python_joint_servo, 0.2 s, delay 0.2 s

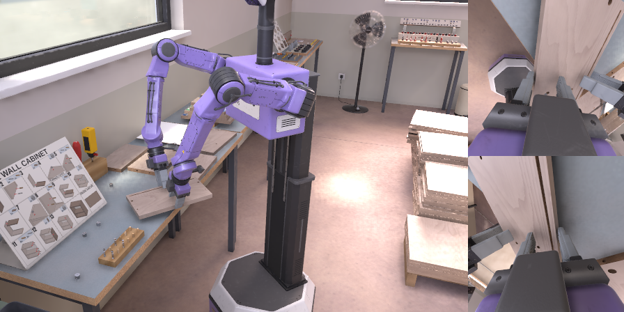R joints 116 8 15 104 32 -18 -23, 447 -101 851, -1 41 -91, 0 -91 -42, 48. L joints 113 2 23 100 16 -12 -2, 447 25 848, 2 -42 -91, 1 -91 42, 48. Torso joints 829. Base. Camera 938 1311 1663, -45 -79 -42, -87 50 1
right.servo_j([2.023, 0.148, 0.266, 1.808, 0.553, -0.318, -0.396])
right.gripper.move(0.048)
left.servo_j([1.967, 0.032, 0.404, 1.749, 0.280, -0.209, -0.035])
left.gripper.move(0.048)
torso.move(0.829)
base.move(0.000, 0.000, 0.000)

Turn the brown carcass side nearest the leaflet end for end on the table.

right.servo_j([1.923, 0.117, 0.238, 1.496, 0.513, -0.711, -0.413])
right.gripper.move(0.044)
left.servo_j([1.948, -0.028, 0.455, 1.729, 0.396, -0.035, 0.085])
left.gripper.move(0.044)
